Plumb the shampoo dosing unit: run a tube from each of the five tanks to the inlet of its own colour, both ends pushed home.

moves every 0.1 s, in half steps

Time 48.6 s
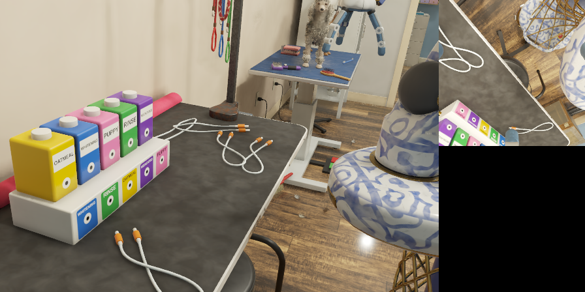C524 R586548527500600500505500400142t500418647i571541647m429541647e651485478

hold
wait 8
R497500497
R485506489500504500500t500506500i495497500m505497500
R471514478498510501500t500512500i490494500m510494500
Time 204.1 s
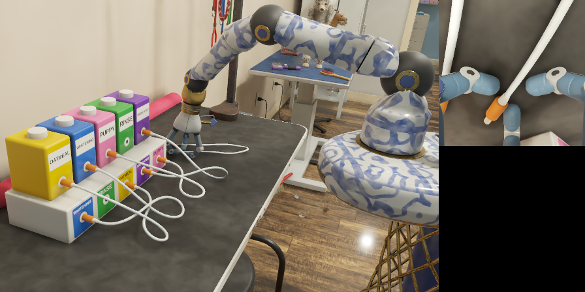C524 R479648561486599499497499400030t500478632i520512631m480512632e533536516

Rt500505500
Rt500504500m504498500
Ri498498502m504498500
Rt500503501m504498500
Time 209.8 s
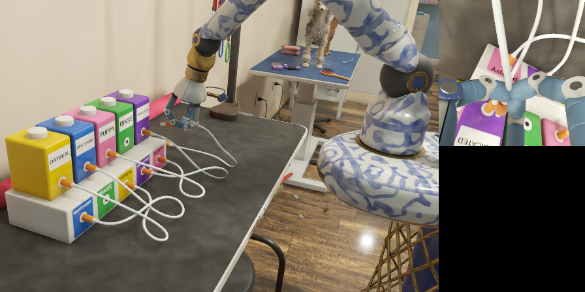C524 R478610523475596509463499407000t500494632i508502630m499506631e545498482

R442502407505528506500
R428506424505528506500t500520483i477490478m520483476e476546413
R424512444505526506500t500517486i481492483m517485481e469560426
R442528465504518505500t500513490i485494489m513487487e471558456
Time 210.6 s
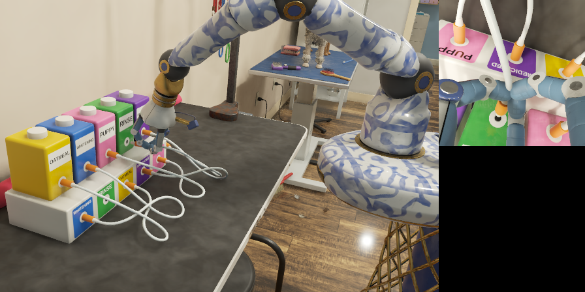C524 R460619507472594519443500418000t500493633i508502631m499506631e536515463

Rt500512491i486495490m511488489
hold
hold
hold
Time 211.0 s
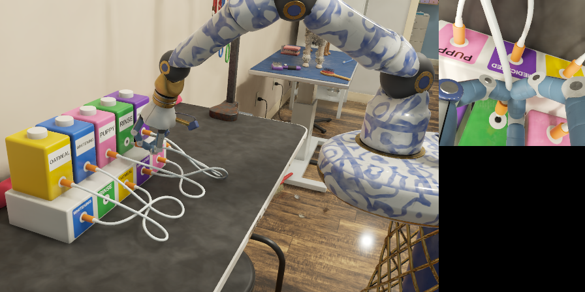C524 R460619508472594519444499417000t500493633i508502631m499506631e536515463

R493498501
R486496502
R484496503
R488498505
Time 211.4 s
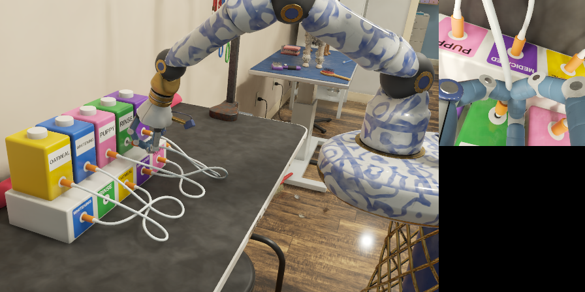C524 R457619508472594519444499417000t500493633i508502631m499506631e535516463

R490498506
R490500506
hold
Rt500514490i485494489m512487487
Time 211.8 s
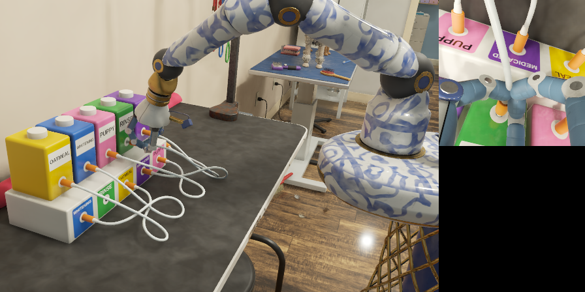C524 R456619509472594519444500417000t500493633i508502631m499506631e534517464

R497498500t500516487i482493485m515486483
Rt500518485i480491482m517484480
Rt500520482i477490478m519483476
Rt500522480i475489475m521482472
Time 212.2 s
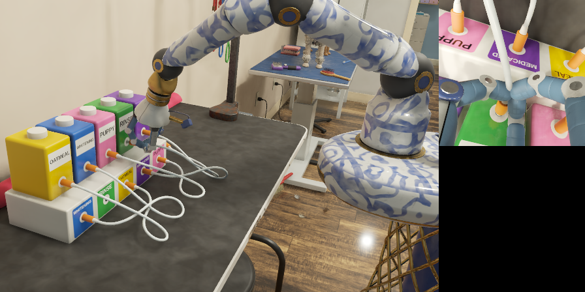C524 R456619508472594519444499417000t500494633i508502631m499506631e534517464

Rt500523478i473488472m523481469
hold
hold
hold
hold
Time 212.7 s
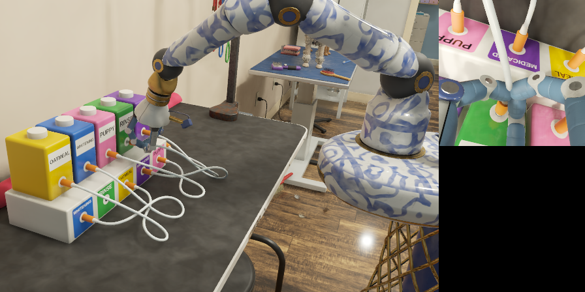C524 R456619508472594519444499417000t500494633i508502631m499506631e534517464

hold
hold
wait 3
R494500502
R490502503
